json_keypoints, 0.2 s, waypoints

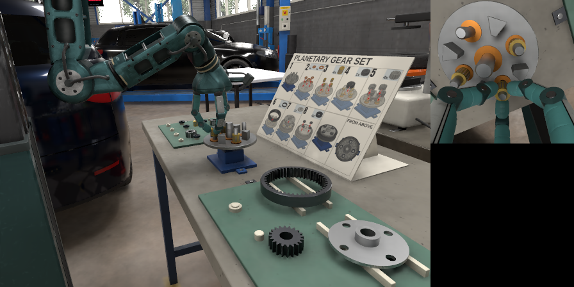R 343 -42 101, 0 0 -100, -93 -38 0, 14, tips 0 -15 152, 14 8 152, -13 8 152. Base. Camera -18 -715 318, 45 83 -32, 87 -49 -5
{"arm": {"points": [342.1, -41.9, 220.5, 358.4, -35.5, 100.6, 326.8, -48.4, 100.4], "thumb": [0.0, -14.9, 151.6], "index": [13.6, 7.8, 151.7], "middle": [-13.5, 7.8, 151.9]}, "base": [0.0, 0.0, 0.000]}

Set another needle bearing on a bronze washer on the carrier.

{"arm": {"points": [341.9, -41.8, 218.3, 351.9, -38.1, 98.4, 333.0, -45.8, 98.3], "thumb": [0.0, -3.1, 145.6], "index": [-0.9, -0.6, 142.9], "middle": [1.6, -1.2, 143.2]}, "base": [-0.1, 0.0, 0.000]}
